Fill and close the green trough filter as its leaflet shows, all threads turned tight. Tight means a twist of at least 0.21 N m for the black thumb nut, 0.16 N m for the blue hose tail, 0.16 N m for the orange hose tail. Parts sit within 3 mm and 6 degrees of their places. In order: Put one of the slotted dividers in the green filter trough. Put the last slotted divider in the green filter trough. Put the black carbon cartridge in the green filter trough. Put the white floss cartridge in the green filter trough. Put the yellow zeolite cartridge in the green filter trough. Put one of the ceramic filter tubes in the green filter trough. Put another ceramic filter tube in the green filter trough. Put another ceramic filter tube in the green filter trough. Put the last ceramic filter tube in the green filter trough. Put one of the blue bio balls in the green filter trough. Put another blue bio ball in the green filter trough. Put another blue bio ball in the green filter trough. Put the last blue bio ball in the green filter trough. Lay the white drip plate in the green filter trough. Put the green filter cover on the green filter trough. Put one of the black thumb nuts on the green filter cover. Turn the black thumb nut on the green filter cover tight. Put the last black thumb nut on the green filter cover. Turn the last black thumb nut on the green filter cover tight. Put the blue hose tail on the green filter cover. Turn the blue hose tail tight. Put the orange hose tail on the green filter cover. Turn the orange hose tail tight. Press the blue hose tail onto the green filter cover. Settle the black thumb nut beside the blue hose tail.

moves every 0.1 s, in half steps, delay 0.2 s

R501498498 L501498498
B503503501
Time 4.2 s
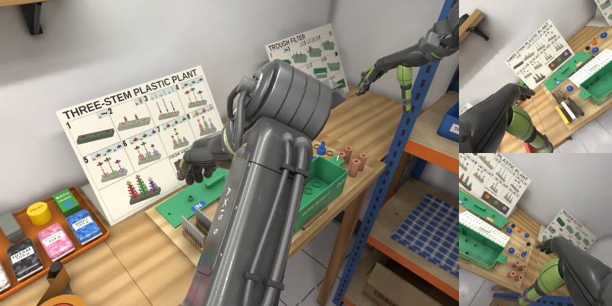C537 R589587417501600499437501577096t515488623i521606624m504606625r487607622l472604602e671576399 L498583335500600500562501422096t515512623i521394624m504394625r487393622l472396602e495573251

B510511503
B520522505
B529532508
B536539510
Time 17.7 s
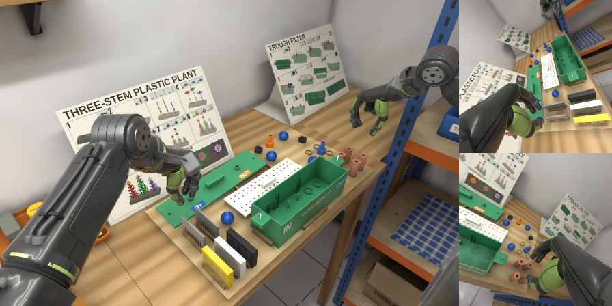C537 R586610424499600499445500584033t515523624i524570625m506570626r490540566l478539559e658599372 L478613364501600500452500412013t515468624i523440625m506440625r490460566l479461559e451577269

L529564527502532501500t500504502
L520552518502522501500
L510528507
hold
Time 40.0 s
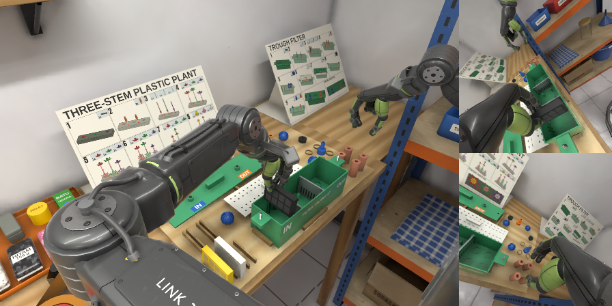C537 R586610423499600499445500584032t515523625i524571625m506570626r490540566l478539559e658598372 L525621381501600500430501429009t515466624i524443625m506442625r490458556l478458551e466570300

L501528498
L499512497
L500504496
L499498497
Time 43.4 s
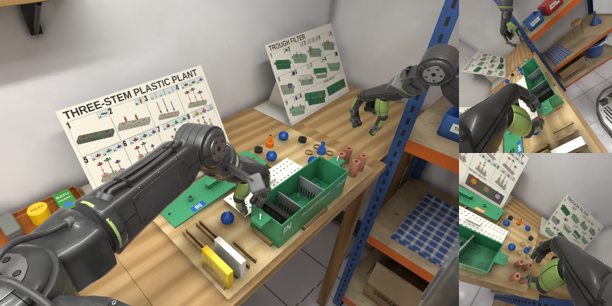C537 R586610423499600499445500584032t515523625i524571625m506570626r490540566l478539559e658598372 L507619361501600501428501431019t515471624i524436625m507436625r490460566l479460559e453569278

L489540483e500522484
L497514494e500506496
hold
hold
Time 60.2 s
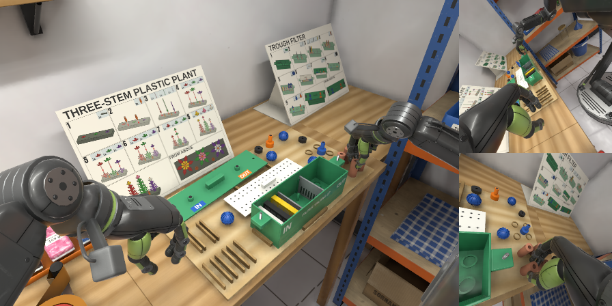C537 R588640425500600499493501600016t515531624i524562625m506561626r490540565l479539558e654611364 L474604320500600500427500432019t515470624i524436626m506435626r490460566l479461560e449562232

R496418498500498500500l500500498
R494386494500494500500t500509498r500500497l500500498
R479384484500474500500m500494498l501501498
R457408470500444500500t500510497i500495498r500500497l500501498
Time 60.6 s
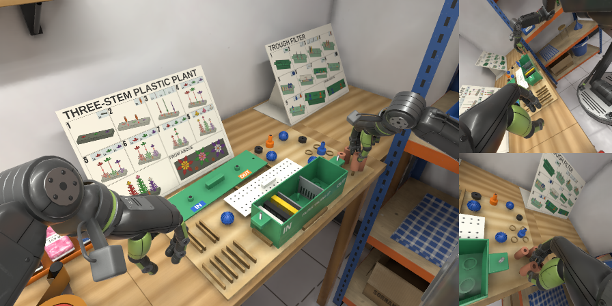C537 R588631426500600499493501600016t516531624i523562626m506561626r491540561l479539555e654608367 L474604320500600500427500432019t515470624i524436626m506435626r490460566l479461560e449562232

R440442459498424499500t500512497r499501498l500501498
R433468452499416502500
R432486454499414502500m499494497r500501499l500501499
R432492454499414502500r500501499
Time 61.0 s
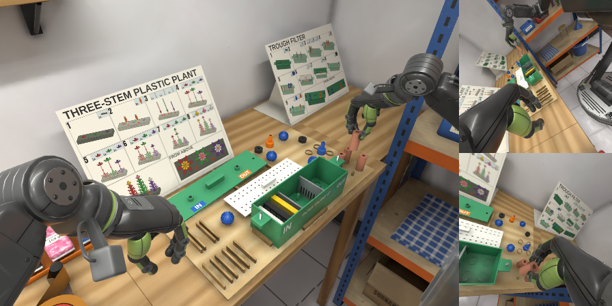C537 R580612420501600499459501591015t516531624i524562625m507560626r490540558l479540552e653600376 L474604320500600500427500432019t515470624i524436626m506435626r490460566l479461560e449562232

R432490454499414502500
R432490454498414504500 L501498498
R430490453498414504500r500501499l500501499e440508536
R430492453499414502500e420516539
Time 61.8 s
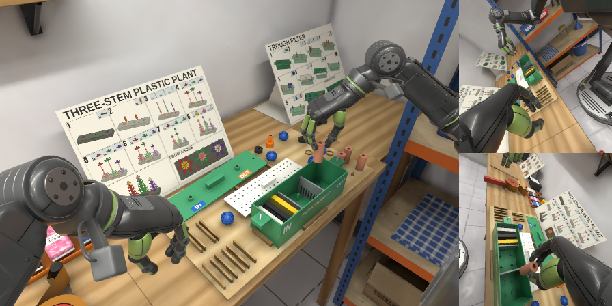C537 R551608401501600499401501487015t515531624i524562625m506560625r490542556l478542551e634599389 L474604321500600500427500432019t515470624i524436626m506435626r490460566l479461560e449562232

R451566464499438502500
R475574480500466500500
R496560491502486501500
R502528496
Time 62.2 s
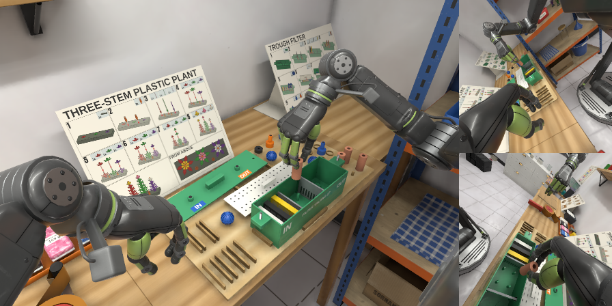C537 R538613392501600498421500439015t515531624i524562625m506560625r490542556l478542551e615602391 L474604320500600500427500432019t515470624i524436626m506435626r490460566l479461560e449562232

hold
R500498500500502500500
hold
hold
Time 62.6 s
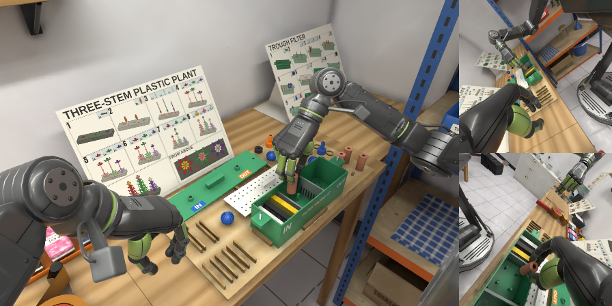C537 R536623391501600499428500431015t515531624i524562625m506560625r490542556l478542551e615605389 L474604320500600500427500432019t515470624i524436626m506435626r490460566l479461560e449562231

R503496499
hold
R504496500
hold
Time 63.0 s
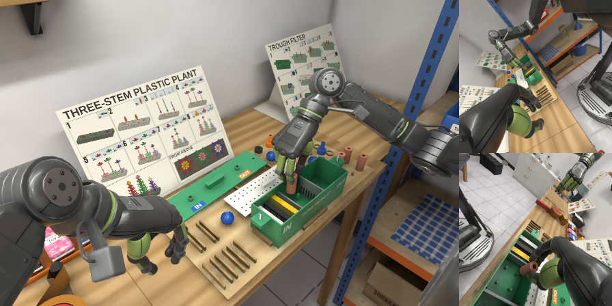C537 R536623391501600499427500431015t515531624i524562625m506560625r490542556l478542551e615605389 L474604320500600500427500432019t515470624i524436626m506435626r490460566l479461560e449562232

hold
hold
R502520501
R501544503501498498500
R500548500
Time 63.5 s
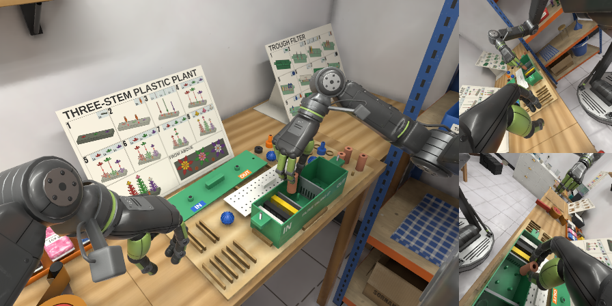C537 R536623391501600499427500431015t515531624i524562625m506560625r490542556l478542551e615605389 L474604320500600500427500432019t515470624i524436626m506435626r490460566l479461560e449562232

R501538498
R503520499
hold
R501498498
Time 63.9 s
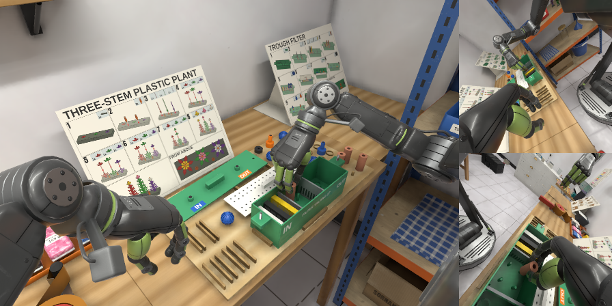C537 R536632391502600499428501431015t515531624i524562625m506560625r490542556l478542551e616608387 L474604320500600500427500432019t515470624i524436626m506435626r490460566l479461560e449562232

hold
hold
hold
hold
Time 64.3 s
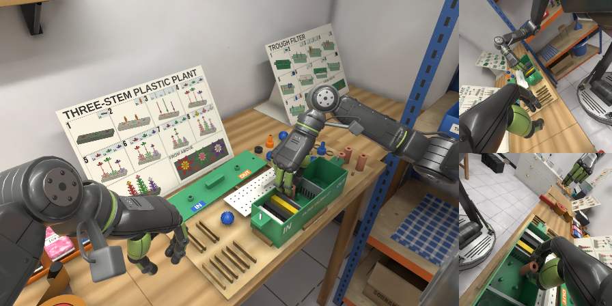C537 R536633391502600499428501431015t515531624i524562625m506560625r490542556l478542551e617608387 L474604320500600500427500432019t515470624i524436626m506435626r490460566l479461560e449562232

R501498498
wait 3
Rt500506499i499497499m500497499
Rt501500500i500499500m500499500
Rt500498500i500502500m500502500
Rt500496500i500505500m500504500
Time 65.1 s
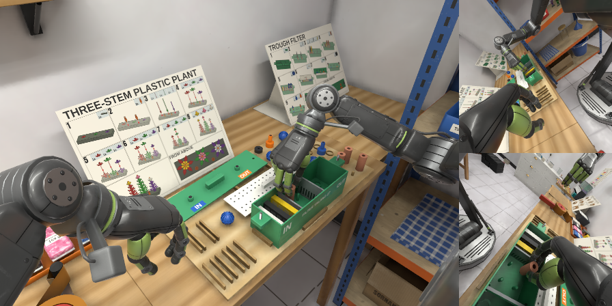C537 R536633391502600499428501431016t515530625i524562625m506560625r490542556l478542551e616608387 L474604320500600500427500432019t515470624i524436626m506435626r490460566l479461560e449562232

Rt499493500i500509500m500510500r500499502l500499501
Ri500507500r500499506l501497503
Rt500497500r500499505l500499504
Rl500499503
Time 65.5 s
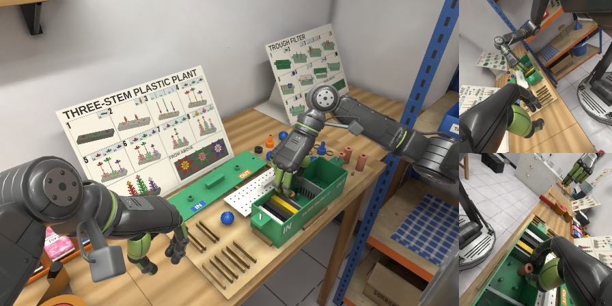C537 R536633391502600499428501431028t515525625i524568625m506567625r490541557l478541551e616608387 L474604320500600500427500432019t515470624i524436626m506435626r490460566l479461560e449562232

Rr500500502l500499506
Rr500500502
hold
Rm501500500r500500502
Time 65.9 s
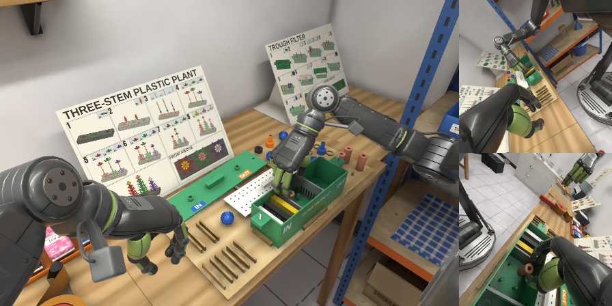C537 R536633391502600499428501431033t515523625i524571625m506571626r490541562l478539557e616608387 L474604320500600500427500432019t515470624i524436626m506435626r490460566l479461560e449562232

R509484505500506500500r500500502
R518456517500516500500
R539444537500536500500r500500502
R567454561500560500500
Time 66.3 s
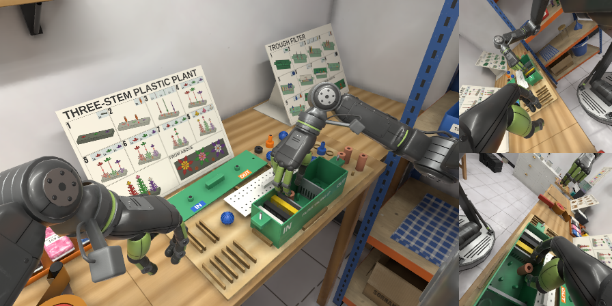C537 R537631392502600499426501433033t515523625i524571625m507571626r490541564l478539559e617608387 L474604320500600500427500432019t515470624i524436626m506435626r490460566l479461560e449562232

R587472579500576500500
R593484584501582503500e604476472
R591492583502582501500
R589496584502582501500
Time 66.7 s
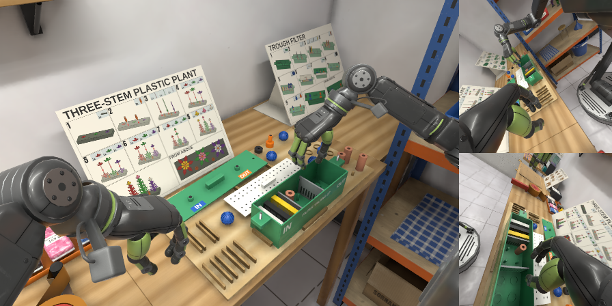C537 R552623406502600498404501474033t515523625i524571625m507571626r490541566l478539559e633602387 L474604320500600500427501432019t515470624i524436626m506435626r490460566l479461560e449562232

R589502584503582499500
R589514584501580498500e551492464
R575530568501566498500
R550548543501544498500
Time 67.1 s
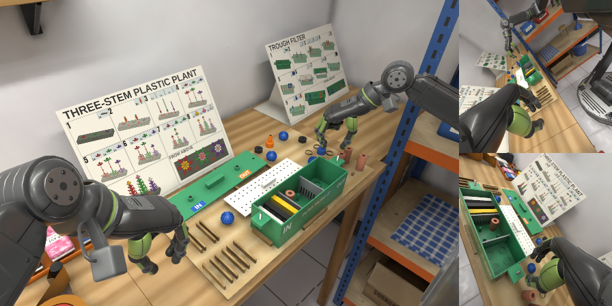C537 R571623425500600498406501534033t515523625i524571625m507571626r490541566l478539559e651596379 L474604320500600500427500432019t515470624i524436626m506435626r490460566l479461560e449562232

R525544520503524499500
R508524507
hold
hold
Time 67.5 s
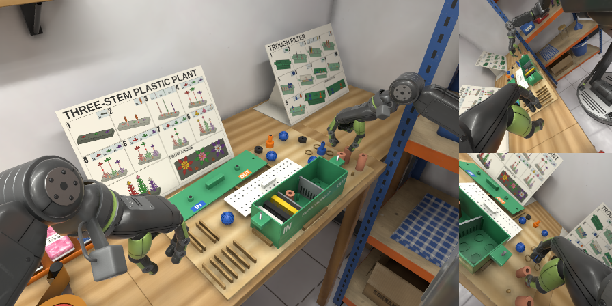C537 R580632434500600499420500560033t515523625i524571625m507571626r490541566l478539559e656600373 L474604321500600500427500432019t515470624i524436626m506435626r490460566l479461560e449562232

hold
hold
hold
R500498496
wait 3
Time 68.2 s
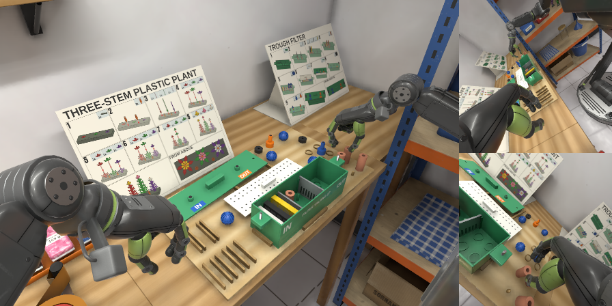C537 R580632434500600499420501560033t515523625i524571625m507571626r490541566l478539559e656600373 L474604321500600500427500432019t515470624i524436626m506435626r490460566l479461560e449562232

R500518500
R500536500
R500538500
R501528498500500500500
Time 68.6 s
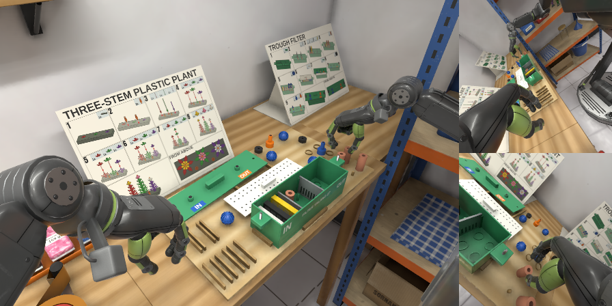C537 R580635434500600499420501560033t515523625i524571625m507571626r490541566l478539559e655601373 L474604320500600500427500432019t515470624i524436626m506435626r490460566l479461560e449562232

R501514498
hold
hold
R499498497
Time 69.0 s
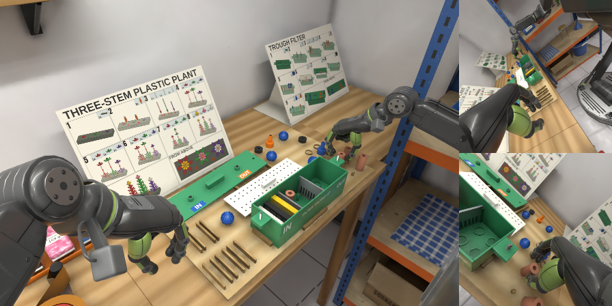C537 R580640434500600499420501560033t515523625i524571625m507571626r490541566l478539559e655603371 L474604320500600500427500432019t515470624i524436626m506435626r490460566l479461560e449562232

Rt500506500i500496501m500494500
Ri500496501
Rt500506500i500495500m500494500
Rt500506500i500492500m500494500
Rm500494500
Rt499501499i499493499m500499499
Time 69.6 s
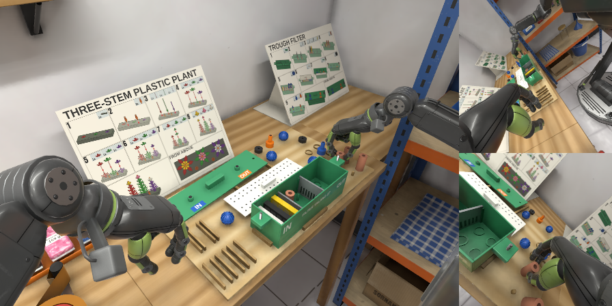C537 R580640434500600499420501560021t516529625i524566626m507564626r490541566l478539559e655603371 L474604320500600500427500432019t515470624i524436626m506435626r490460566l479461560e449562232

Ri499492499
Rt500506499i499497499m499497499
Rt501511498i500497499m499494499r500500499l501500499
Rt502514497m500494499r500500497l501501497
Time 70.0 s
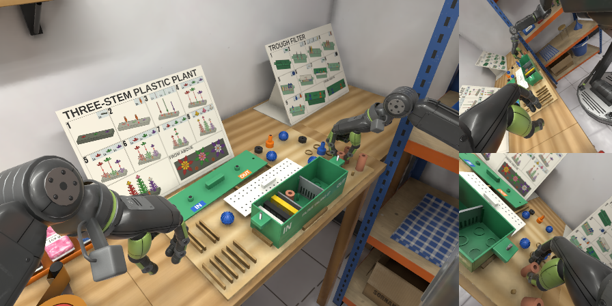C537 R580640434500600499420501560018t514528625i524559626m507563625r490541566l478539559e655603371 L474604320500600500427500432019t515470624i524436626m506435626r490460566l479461560e449562232

R501492498t501512497i499496499m500494498
R501472498r500500497l501500497
R501442498m500493497r500500497l500500498
R499410497500498500500
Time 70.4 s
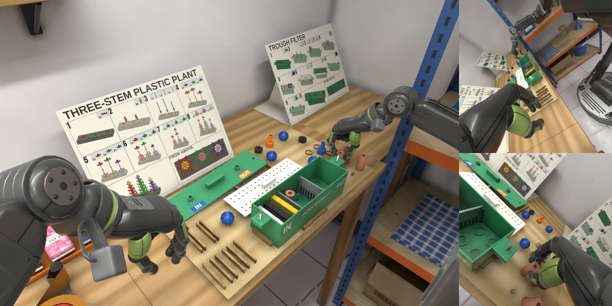C537 R580639434500600499420501560015t515531625i524560626m506562626r491541563l479540557e655603371 L474604320500600500427500432019t515470624i524436626m506435626r490460566l479461560e449562232

R492388489500492500500r499500497l500500498
R473394461500472500500i499495498l500501498
R453416431500448500500r500500497l500501498
R438444412497432501500t501512496m499492497r500501497l500501498
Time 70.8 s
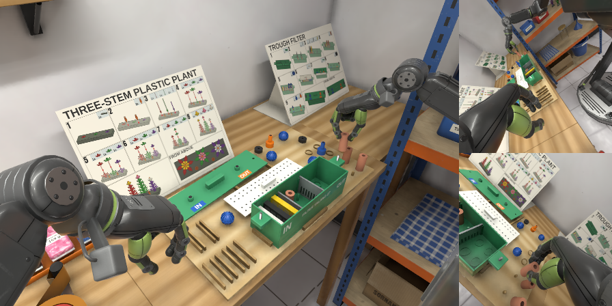C537 R578620433500600499417500556015t515531625i524559626m507562626r490540560l479540554e656596376 L474604321500600500427500432019t515470624i524436626m506435626r490460566l479461560e449562232

R431468401497424501500t501514496i499495498l500501498e460500533
R428482398499420502500e442518532
R426488397499420502500r500501499l500501499e426526535
R425490398499420502500e410530536
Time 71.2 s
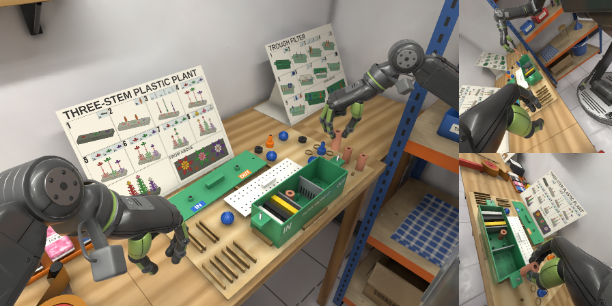C537 R565610414501600499400501508014t516531625i524559625m506562626r490541557l478541552e651591383 L474604320500600500427500432019t515470624i524436626m506435626r490460566l479461560e449562232

R427498399497420501500
R433526405497426501500
R443558420499438502500
R467570448499460502500
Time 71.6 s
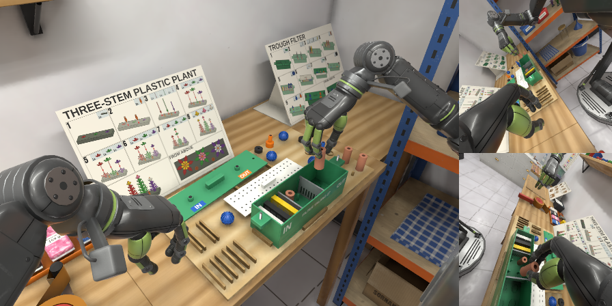C537 R550609393501600499413500451014t516531625i524559625m506562626r490542556l478542551e633597390 L474604320500600500427500432019t515470624i524436626m506435626r490460566l479461560e449562232

R488562475499482502500
R499538493t500513496m500491496r499501499
hold
R501500498500500500500
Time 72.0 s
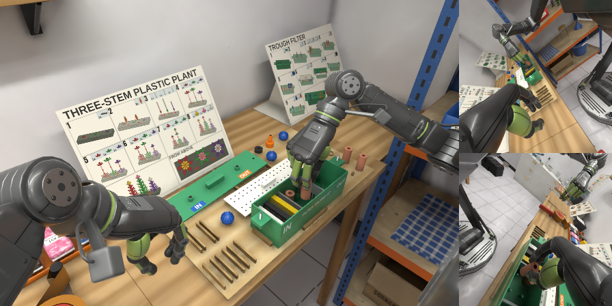C537 R543622383501600498428500431014t516531625i524559625m506562626r490542556l478542551e624604388 L474604320500600500427500432019t515470624i524436626m506435626r490460566l479461560e449562232

hold
R500500500
R502520501499500502500
R504542502500500504500
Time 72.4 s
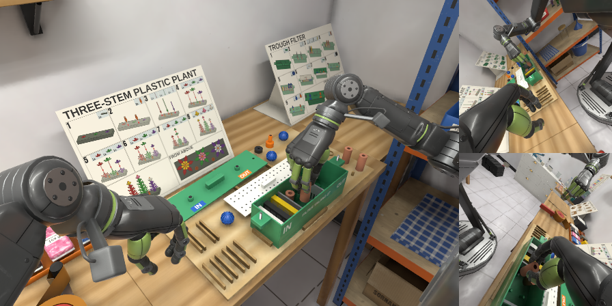C537 R543623383501600498428499431014t516531625i524559625m506561625r489543556l478542551e624605388 L474604320500600500427500432019t515470624i524436626m506435626r490460566l479461560e449562232

R504546502500500504500
R502536501
R501520498
Rt499513496i499495499
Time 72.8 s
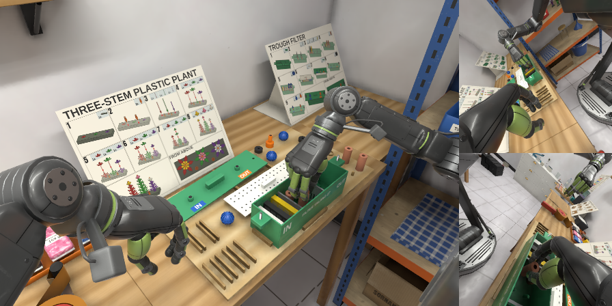C537 R543631384498600498428497431014t516531625i524559625m506561625r489543556l478542551e627607386 L474604320500600500427500432019t515470624i524436626m506435626r490460566l479461560e449562232

hold
R501498498
Rt499510498i499496499m500493497
Rt500503499i500499499m500498499
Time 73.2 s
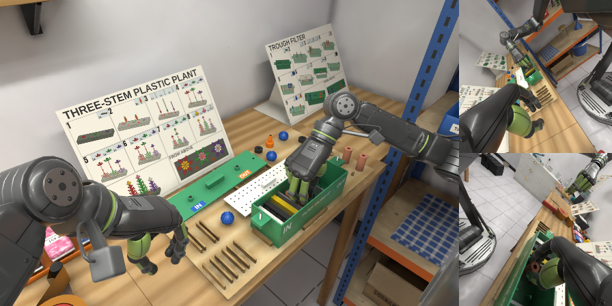C537 R543633384498600498428497431014t515531625i524559626m506561625r489543556l478542551e627608385 L474604320500600500427500432019t515470624i524436626m506435626r490460566l479461560e449562232

R503496499t500499500i500501500m500501500
Rt501497500i500504500m500503500
Rt500496500i500506500m500505500
Rt500492499i500512499m500509499r500498504l501498504
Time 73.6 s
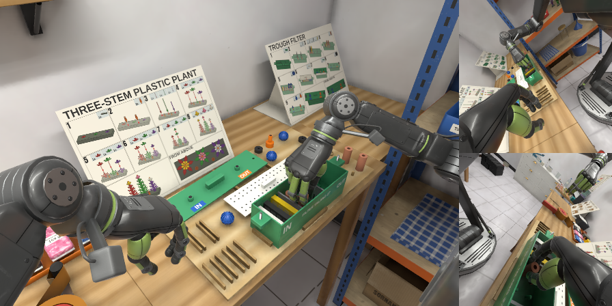C537 R543633384498600498428497431017t515529625i524560626m506563626r489543556l478542551e627608385 L474604320500600500427500432019t515470624i524436626m506435626r490460566l479461560e449562232

Rt500495500i500509500m500507500r500499504l500499503
Rt500497500i500505500m500503500r501498507l501498506
Rl500499503
Rt500501500r500500504l500500503
